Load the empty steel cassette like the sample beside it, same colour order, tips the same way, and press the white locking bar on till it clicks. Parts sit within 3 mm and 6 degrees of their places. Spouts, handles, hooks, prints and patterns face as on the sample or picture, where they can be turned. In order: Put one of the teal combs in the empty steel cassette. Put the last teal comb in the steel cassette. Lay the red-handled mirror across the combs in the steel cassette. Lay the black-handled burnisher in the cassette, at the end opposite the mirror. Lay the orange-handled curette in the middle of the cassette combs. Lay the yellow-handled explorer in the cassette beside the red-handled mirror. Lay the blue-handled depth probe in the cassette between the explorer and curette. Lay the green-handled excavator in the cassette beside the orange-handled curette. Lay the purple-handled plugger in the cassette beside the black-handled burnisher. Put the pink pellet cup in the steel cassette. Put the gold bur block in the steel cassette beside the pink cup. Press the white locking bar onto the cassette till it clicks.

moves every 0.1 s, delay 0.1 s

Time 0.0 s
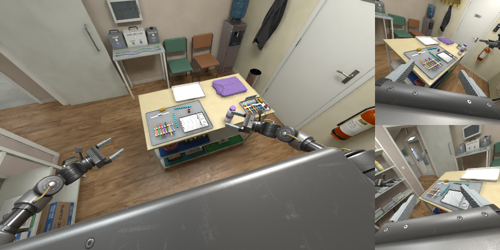C555 R563646363413516547550515586110e640603274 L406658326560523577580489441110e367610216

hold
B502500497
B506500489
B513500477
R501501501 B519499465
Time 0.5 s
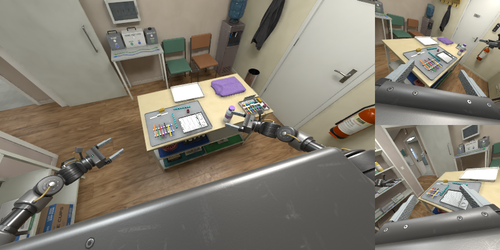C555 R563646364413516548550514586110e641603276 L406658327560523577580489441110e367610217

L501501503 B526499454
B531499446
L501500502 B536498438
R501500501 L501500502 B539497430
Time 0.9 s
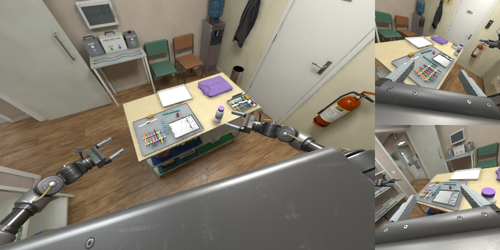C555 R564646363413516547550515586110e641603275 L406658327560523577580489441110e367610216

B543497424
R502501500 B545497422
B546497420
B547496417
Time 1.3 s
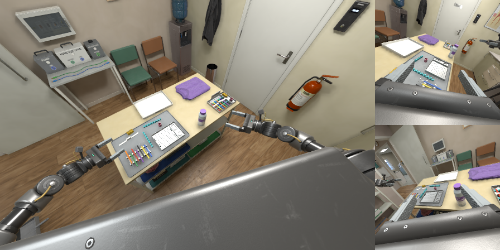C555 R564646363413516547550515586110e641602274 L406658327560523577580489441110e367611216

B546496419
B544497423
B542497429
B539497433
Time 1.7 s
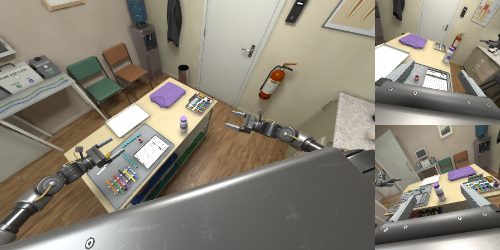C555 R564646363413516547550515586110e641602274 L406658327560523576580489441110e367611216

B534498440
R500499499 B529498449
L500499498 B523498460
R499499499 B518499468
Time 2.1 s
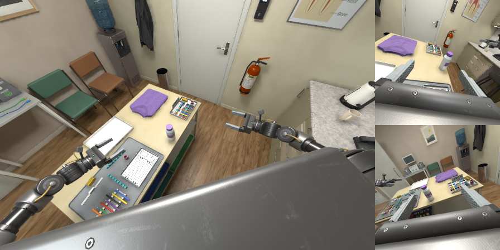C555 R564646363413516547550515586110e641602274 L406658326560523576580489441110e367610215

R499499499 B511499482
L499500498 B505499492
R499498499 L498500497
hold
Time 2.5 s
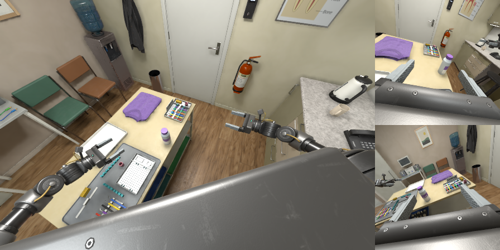C555 R564646363413516547550515586110e641602274 L406658326560523576580489441110e367610215

L500499499
R500501500
R500501501
hold
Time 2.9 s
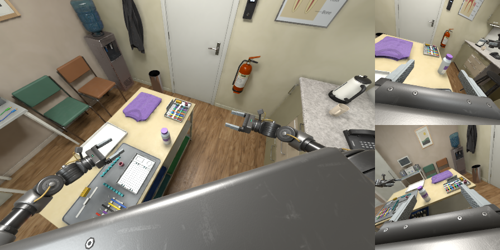C555 R563646363413516547550515586110e640603274 L406658326560523577580489441110e367610216

hold
hold
L496503499499500502460 B500500500
L492508498496500504460
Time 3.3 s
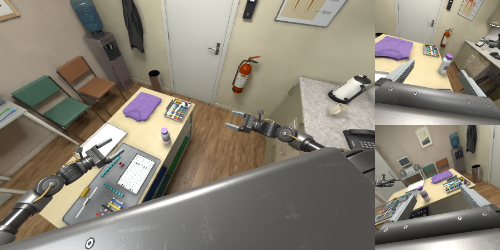C555 R563646363413516547550515586110e641603275 L405658326560524576580489441109e366610216

L484520497493499507460
L477531495490499510460
L473540494488499512460
L471544494487499512460
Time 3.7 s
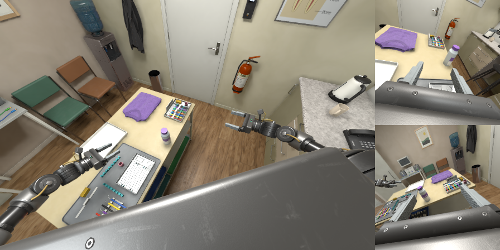C555 R563646363413516547550515586110e640603275 L397669324555540573582492443054e364608219

L472548494487498512470
L471549494487498513500
L472549494487498513500
L472549494487498512500
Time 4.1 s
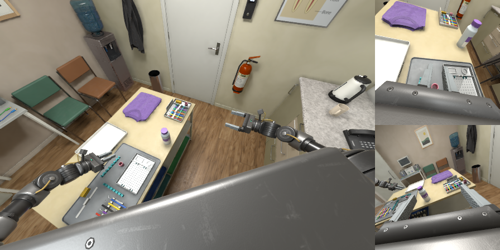C555 R563646363413516547550515586110e640603274 L385689322545561565584496446024e365608226

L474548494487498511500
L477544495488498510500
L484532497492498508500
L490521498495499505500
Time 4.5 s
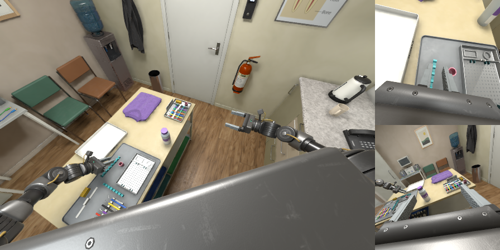C555 R563646363413516547550515586110e641603274 L377706320534576556586499448024e369611237

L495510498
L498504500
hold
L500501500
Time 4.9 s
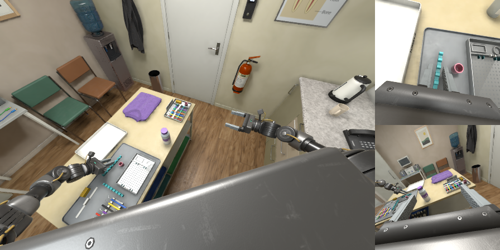C555 R563646363413516547550515586110e641603275 L375709320533577554586500448024e370612239

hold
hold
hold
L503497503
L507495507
